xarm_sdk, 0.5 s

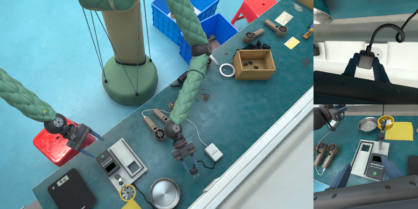R 873 58 209, 27 72 -64, 94 -34 0, 75. L 930 513 146, 83 51 -23, -47 85 21, 35. Camera 1084 362 1221, -40 -4 -91, -8 100 -1
right.set_servo_cartesian([872.7, 58.1, 209.0, 179.6, -50.0, 70.2])
right.set_gripper_position(581)
left.set_servo_cartesian([930.2, 512.9, 145.6, 137.2, 71.9, 167.7])
left.set_gripper_position(271)

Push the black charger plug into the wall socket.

right.set_servo_cartesian([872.6, 58.4, 209.0, 179.6, -50.0, 70.2])
left.set_servo_cartesian([928.8, 528.6, 147.3, 121.5, 87.5, 164.4])
left.set_gripper_position(196)
